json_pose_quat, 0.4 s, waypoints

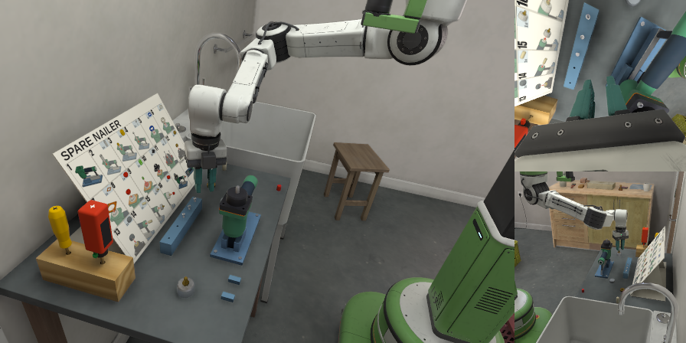R 748 249 167, 0 0 -100, -81 -58 0, 23. Base. Camera 465 900 657, 19 -83 -52, -95 -29 11
{"arm": {"position": [0.748, 0.249, 0.167], "rotation": [0.002, 0.890, -0.456, -0.001], "gripper": 0.023}, "base": [0.000, 0.000, 0.000]}

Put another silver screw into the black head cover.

{"arm": {"position": [0.801, 0.255, 0.098], "rotation": [-0.001, 0.914, -0.406, -0.001]}}
